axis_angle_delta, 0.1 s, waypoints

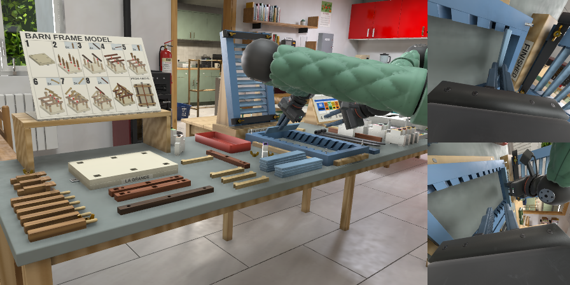R 649 34 142, 91 1 -42, 42 1 91, 24. L 891 36 79, 57 1 -82, 82 1 57, 7. Base. Camera -177 1186 364, 78 -58 -23, -59 -80 3

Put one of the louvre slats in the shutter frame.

right position: -0.1 0.1 0.1; rotation: -0.88 0.34 0.33 0.9
left position: 0.2 0.1 -0.3; rotation: -0.36 -0.93 -0.10 0.1; gripper: 0.0
base: 0.0 0.0 0.0
